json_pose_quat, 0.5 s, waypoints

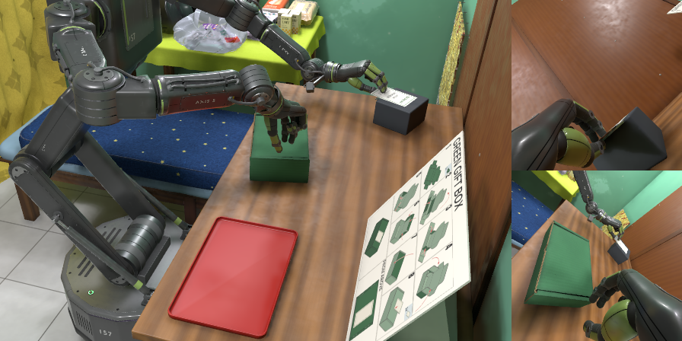R 537 -193 942, 14 3 -99, 26 96 6, 26, tips 15 26 124, 24 67 125, 6 68 126, -10 40 66, -22 39 60. L 722 279 877, 86 -12 -50, -47 21 -86, 0, tips 15 -42 123, 24 -58 125, 6 -57 125, -10 -40 64, -22 -39 58. Base. Camera 762 -1261 1615, -21 79 -57, 96 27 2
{"right": {"position": [0.537, -0.193, 0.942], "rotation": [0.070, 0.131, 0.989, 0.024], "gripper": 0.026, "thumb": [0.015, 0.026, 0.124], "index": [0.024, 0.067, 0.125], "middle": [0.006, 0.068, 0.126], "ring": [-0.010, 0.040, 0.066], "little": [-0.022, 0.039, 0.060]}, "left": {"position": [0.722, 0.279, 0.877], "rotation": [0.356, -0.520, 0.693, -0.350], "gripper": 0.000, "thumb": [0.015, -0.042, 0.123], "index": [0.024, -0.058, 0.125], "middle": [0.006, -0.057, 0.125], "ring": [-0.010, -0.040, 0.064], "little": [-0.022, -0.039, 0.058]}, "base": [0.000, 0.000, 0.000]}

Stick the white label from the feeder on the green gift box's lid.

{"right": {"rotation": [0.071, 0.132, 0.988, 0.022], "ring": [-0.010, 0.041, 0.066], "little": [-0.021, 0.039, 0.060]}, "left": {"position": [0.728, 0.276, 0.893], "rotation": [0.355, -0.520, 0.694, -0.349], "thumb": [0.016, -0.049, 0.121], "index": [0.023, -0.053, 0.123], "middle": [0.006, -0.051, 0.122], "ring": [-0.010, -0.040, 0.058], "little": [-0.020, -0.040, 0.054]}}
